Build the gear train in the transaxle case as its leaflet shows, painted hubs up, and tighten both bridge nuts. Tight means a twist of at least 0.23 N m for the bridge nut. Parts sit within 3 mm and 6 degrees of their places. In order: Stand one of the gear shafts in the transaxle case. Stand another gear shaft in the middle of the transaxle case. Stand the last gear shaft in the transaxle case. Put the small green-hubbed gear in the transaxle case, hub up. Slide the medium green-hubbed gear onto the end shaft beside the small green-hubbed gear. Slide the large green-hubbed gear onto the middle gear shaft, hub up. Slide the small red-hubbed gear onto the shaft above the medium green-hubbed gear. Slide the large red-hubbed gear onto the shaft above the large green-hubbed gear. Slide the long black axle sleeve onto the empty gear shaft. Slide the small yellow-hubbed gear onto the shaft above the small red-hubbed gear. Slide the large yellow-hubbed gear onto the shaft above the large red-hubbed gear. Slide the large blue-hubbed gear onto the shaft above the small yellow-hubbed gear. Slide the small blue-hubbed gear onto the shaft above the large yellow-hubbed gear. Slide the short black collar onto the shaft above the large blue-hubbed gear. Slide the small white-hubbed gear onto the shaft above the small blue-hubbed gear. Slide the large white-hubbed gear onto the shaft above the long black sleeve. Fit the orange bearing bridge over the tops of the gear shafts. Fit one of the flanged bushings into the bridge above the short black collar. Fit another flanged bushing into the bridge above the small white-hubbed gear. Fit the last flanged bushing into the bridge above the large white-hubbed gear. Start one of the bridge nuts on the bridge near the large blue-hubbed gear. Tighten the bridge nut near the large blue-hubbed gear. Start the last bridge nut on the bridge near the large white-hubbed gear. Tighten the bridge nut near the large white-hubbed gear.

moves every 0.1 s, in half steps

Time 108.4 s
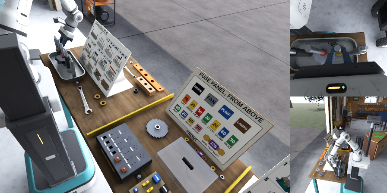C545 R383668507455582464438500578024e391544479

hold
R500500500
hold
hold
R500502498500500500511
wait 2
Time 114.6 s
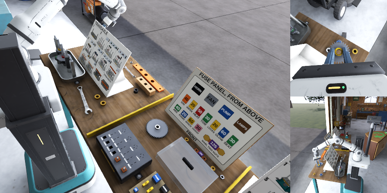C545 R441650560445582517529500596025e421566485

R421380481500478500500
R406398473500472500500
R388436459500464502500
R378474442498456502500
R380498419498450502500
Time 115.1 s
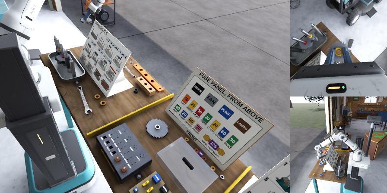C545 R415634550443582500500500600025e405549478

R390504402500448500500
R412504381500450500500
R430504369500450500500
R450506361498452502500
R463508355498456502500
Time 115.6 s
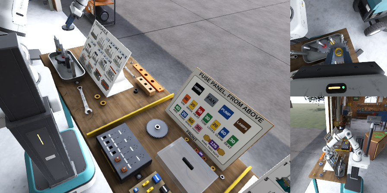C545 R395635519448582477459500591025e392536466

R475510358498462500500
R483514367500468500500
R489526405500480500500
R494534444498490500500
R499526478498496500500
